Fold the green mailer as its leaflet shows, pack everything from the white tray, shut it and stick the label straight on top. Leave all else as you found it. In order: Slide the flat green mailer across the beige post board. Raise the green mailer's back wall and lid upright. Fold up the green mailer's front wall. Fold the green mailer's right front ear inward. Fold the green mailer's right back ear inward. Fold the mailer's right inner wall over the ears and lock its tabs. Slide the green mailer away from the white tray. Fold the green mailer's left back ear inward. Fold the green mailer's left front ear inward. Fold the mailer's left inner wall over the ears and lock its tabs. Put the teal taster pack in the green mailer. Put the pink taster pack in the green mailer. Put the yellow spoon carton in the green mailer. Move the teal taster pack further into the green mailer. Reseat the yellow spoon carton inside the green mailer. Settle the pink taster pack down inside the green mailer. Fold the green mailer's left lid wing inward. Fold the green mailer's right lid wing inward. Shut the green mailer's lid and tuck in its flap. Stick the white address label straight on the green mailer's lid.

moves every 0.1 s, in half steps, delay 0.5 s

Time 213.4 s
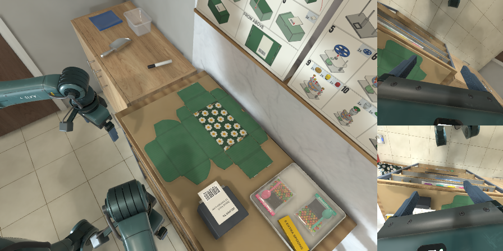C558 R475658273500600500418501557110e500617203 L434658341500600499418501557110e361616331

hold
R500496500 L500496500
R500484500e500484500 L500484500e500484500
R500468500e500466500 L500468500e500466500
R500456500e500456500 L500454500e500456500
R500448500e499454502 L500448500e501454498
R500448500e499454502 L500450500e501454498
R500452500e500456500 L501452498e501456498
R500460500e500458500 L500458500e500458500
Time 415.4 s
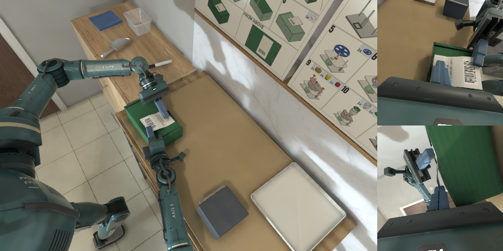C558 R466679357464511592492598485000e500662233 L484682370547560435418500442000e384648393

hold
hold
hold
hold
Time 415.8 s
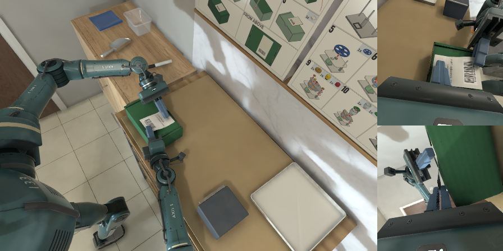C558 R466679357464511592492598485009e500662233 L484682370547560435419501442000e384648393

hold
hold
R497496498500500500507
R489492491 L498510499
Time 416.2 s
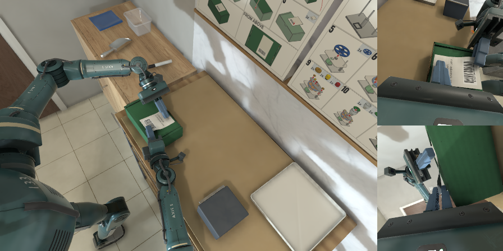C558 R466679357464511592492598485009e500662233 L484682370547560435419501442000e384648393

R475492483
R470492474
R482486455
R501476437500500500508
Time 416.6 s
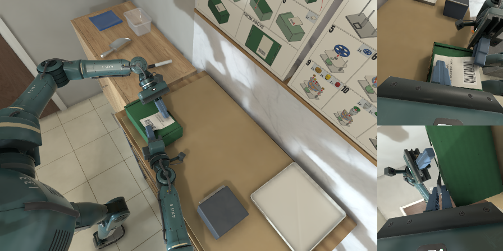C558 R466679357464511592492598485009e500662233 L484682370547560435419501442000e384648393

R517464430 L498498499
R524458430500500500513 L492486497
R525454439 L468484485
R520452445500498500518 L445492472
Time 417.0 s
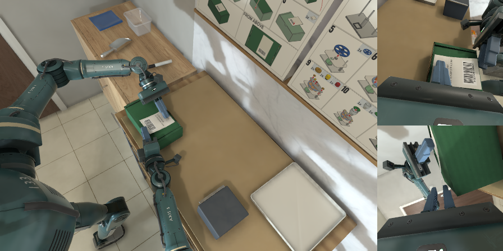C558 R461677353464511593492599485016e501661230 L484682370547560435419501442000e384648393

R518452448 L454510477
R519456454 L480520490
R514472473 L497518498
hold
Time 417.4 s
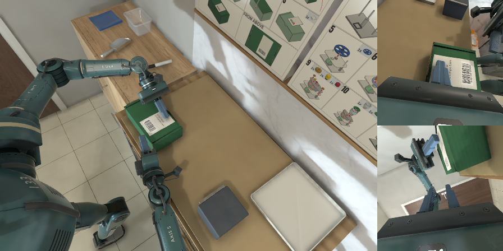C558 R464670339464512593492598485032e505654216 L483681369546560435418500442000e384647393

hold
R500502503
hold
L498508499
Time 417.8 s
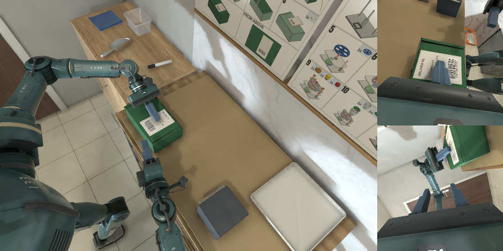C558 R468660327464512592492598484050e507644204 L475682365546560435419500442000e375645393

L500498500
L494488498
L470484484
L444492471
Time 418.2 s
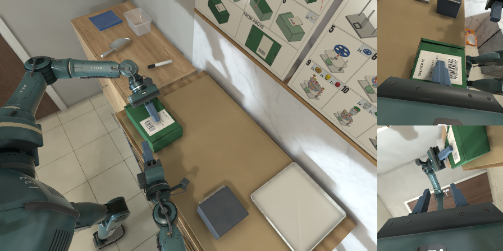C558 R469659326464512592492598484050e507643203 L475682365547560435419501442000e375645393

L454510477
L480522490
L497518498
hold
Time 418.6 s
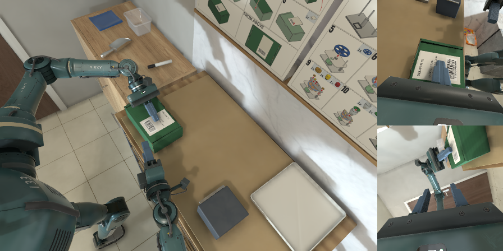C558 R469659326464512592492598484050e507643203 L474680364546560435418500442000e374644393

hold
hold
hold
hold
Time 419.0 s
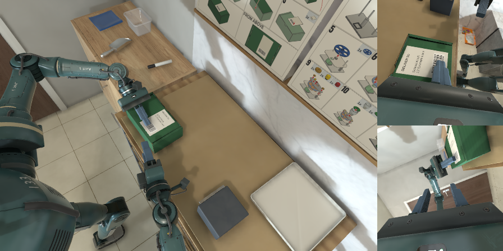C558 R469659326464512592492598485050e507643203 L466681361547560435419500442000e366640392

hold
L494478508502500501510
L488446519502500501519
L474422536
L461420553500500500525
L455420564
L454422565499500502522
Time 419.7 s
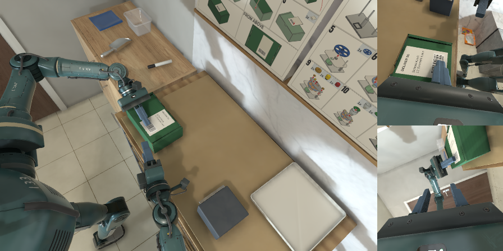C558 R469659326464512592492598485050e507643203 L466681361546560435419500442000e366640392

L453422563
L457428558
L473456537
hold
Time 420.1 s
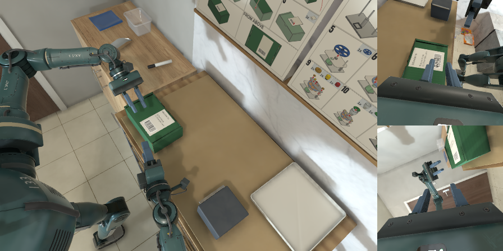C558 R469659326463512592492598485050e507643203 L460665370547560435419501442032e361636391

L501500498
hold
hold
hold
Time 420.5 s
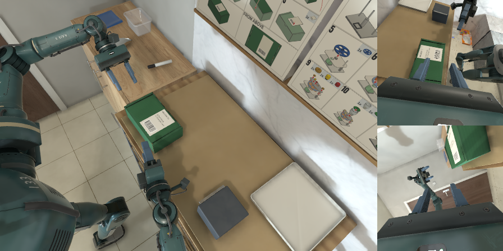C558 R469659326464512592492598485050e507643203 L451651382546561435419500442050e357632390

hold
hold
hold
hold
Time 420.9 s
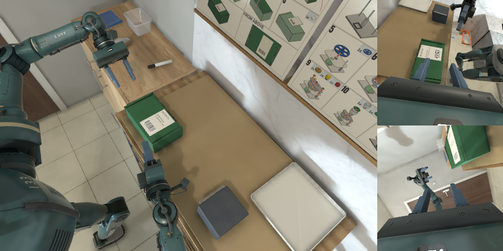C558 R469659326464512592492598484050e507643203 L450649383546561435419500442050e357632390

hold
hold
hold
hold
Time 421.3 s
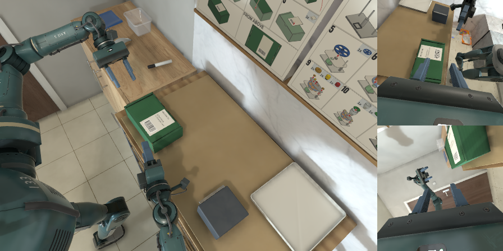C558 R469659326464512592492598484050e507643203 L450649383546561435419500442050e357632390

hold
hold
hold
hold
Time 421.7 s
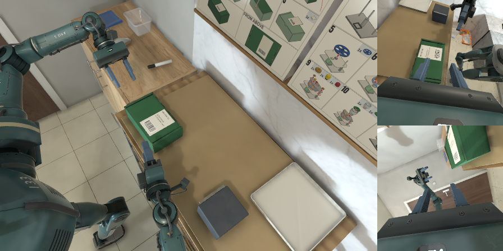C558 R469659326464512592492598484050e507643203 L450649383546561435419500442050e357632390

done
